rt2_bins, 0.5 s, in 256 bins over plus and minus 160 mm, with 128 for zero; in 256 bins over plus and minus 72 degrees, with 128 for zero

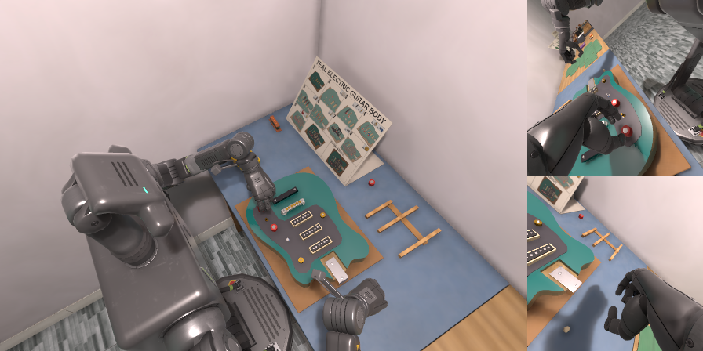R 378 -247 958, 0 0 -100, 100 8 0, 12, tips 18 28 106, 17 66 107, 7 44 74, -10 40 66, -21 39 60. L 303 171 931, 0 0 -100, 0 100 0, 25, tips 15 -27 125, 23 -67 126, 7 -67 125, -10 -40 66, -21 -39 59. Base. Camera 126 -319 1890, 21 50 -84, 86 -51 -9

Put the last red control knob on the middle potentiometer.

0 128 128 128 128 128 128 223 128 128 128 128 128 128 128 128 128 128 128 128 128 128 128 128 128 128 128 128 128 187 128 128 128 128 128 128 128 128 128 128 128 128 128 128 128 127 126 142
